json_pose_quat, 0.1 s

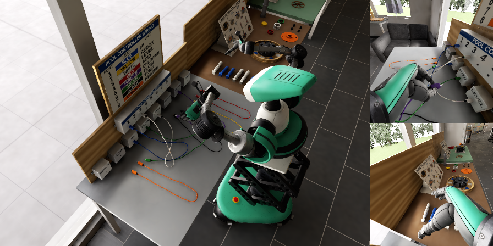R 494 -399 263, 70 1 -71, 1 -100 0, 96, tips 15 -12 123, 21 106 124, 4 106 125, -13 107 122, -28 104 102. L 500 186 188, 63 9 -77, 15 -99 1, 1, tips 16 -36 124, 16 -59 126, 7 -45 63, -10 -42 56, -22 -42 51. Base. Camera -14 975 1353, 32 -52 -79, -85 -53 0
{"right": {"position": [0.494, -0.399, 0.263], "rotation": [0.003, -0.925, -0.002, -0.381], "gripper": 0.096, "thumb": [0.015, -0.012, 0.123], "index": [0.021, 0.106, 0.124], "middle": [0.004, 0.106, 0.125], "ring": [-0.013, 0.107, 0.122], "little": [-0.028, 0.104, 0.102]}, "left": {"position": [0.500, 0.186, 0.188], "rotation": [0.023, -0.939, -0.073, -0.336], "gripper": 0.001, "thumb": [0.016, -0.036, 0.124], "index": [0.016, -0.059, 0.126], "middle": [0.007, -0.045, 0.063], "ring": [-0.010, -0.042, 0.056], "little": [-0.022, -0.042, 0.051]}, "base": [0.000, 0.000, 0.000]}

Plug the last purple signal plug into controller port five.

{"right": {"position": [0.495, -0.399, 0.263]}, "left": {"position": [0.552, 0.191, 0.203], "rotation": [0.015, -0.938, -0.048, -0.342], "gripper": 0.000, "thumb": [0.018, -0.052, 0.119], "index": [0.019, -0.043, 0.120], "little": [-0.022, -0.042, 0.050]}}
